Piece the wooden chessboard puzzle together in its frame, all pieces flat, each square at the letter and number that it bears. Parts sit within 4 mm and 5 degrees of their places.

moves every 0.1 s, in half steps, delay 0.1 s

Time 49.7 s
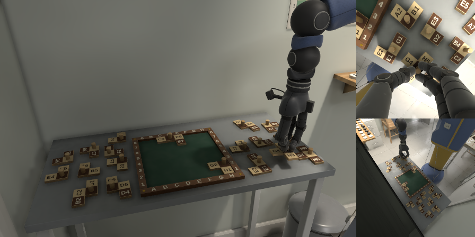C527 R580610426499600500569500572001t500489677i515515679m485510678e680488441

R394484517499492497500e386464545
R374492520500492500500e370470544
R370496520500492500500e369480539
R370496520502492501500e374486532
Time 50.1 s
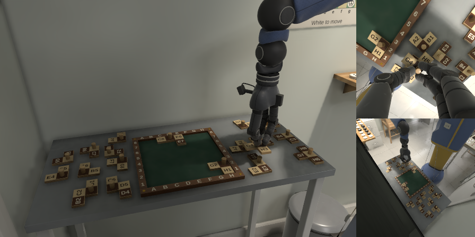C527 R559608430501600500566500575001t500489677i515515679m485510678e659481449

R375498519501492503500e379494524
R388502518501492503500
R419512512501494503500
R451524508
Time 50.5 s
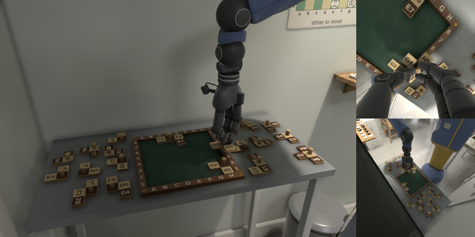C527 R533610434501600500561500579001t500489677i515515679m485510678e629479454

R479526502
R496522499
R499510497
R499502497
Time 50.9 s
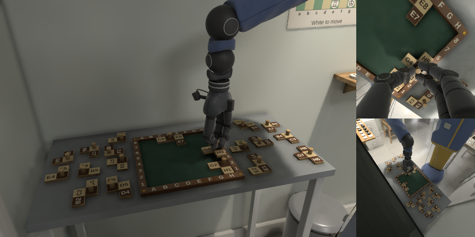C527 R530615434500600500561500579001t500489677i515515679m485510678e626482455

hold
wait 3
R501496498
hold
hold
